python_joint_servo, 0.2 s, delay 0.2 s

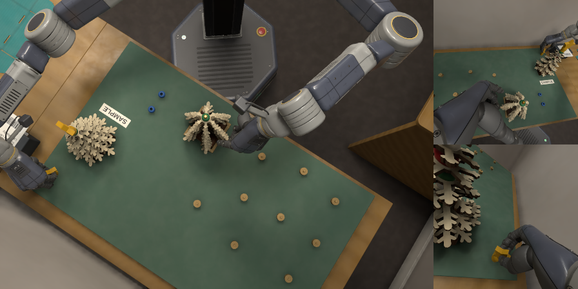R joints 57 79 -56 23 90 -81 -74, 562 -557 60, 0 0 -100, 82 57 0, 7, tips 15 36 124, 23 59 125, 6 57 125, -10 40 64, -21 39 58. L joints 18 102 -73 67 111 -85 43, 489 -38 271, -56 -31 -77, -80 42 42, 72, tips 15 13 123, 15 -106 124, 6 -44 74, -10 -40 67, -21 -39 59. Torso joints 513. Base. Camera 651 -78 1173, -12 1 -99, 7 100 0
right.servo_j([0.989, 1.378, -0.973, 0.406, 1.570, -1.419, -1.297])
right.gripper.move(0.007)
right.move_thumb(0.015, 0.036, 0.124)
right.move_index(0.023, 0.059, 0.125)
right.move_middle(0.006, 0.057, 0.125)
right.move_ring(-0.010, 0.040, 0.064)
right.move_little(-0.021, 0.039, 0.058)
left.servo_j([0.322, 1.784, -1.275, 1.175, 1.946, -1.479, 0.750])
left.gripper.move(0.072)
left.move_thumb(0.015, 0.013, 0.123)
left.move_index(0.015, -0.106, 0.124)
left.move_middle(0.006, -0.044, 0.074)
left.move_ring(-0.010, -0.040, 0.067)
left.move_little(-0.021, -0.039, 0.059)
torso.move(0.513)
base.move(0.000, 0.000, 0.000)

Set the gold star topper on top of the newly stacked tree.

right.servo_j([0.997, 1.389, -0.969, 0.426, 1.567, -1.433, -1.277])
right.gripper.move(0.000)
right.move_thumb(0.018, 0.063, 0.112)
right.move_index(0.022, 0.046, 0.120)
right.move_middle(0.006, 0.043, 0.118)
right.move_ring(-0.010, 0.040, 0.060)
right.move_little(-0.020, 0.040, 0.054)
left.servo_j([0.323, 1.784, -1.275, 1.176, 1.946, -1.479, 0.750])
left.move_index(0.015, -0.105, 0.124)
left.move_ring(-0.010, -0.041, 0.067)
base.move(0.000, 0.000, 0.001)
